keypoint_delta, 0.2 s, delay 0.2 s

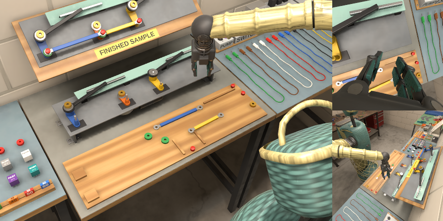R 162 956 1064, 8 97 25, 100 -8 -1, 38. Camera 1120, 2 75 66, 100 -3 0

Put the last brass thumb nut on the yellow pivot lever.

R606512494492506449479506502
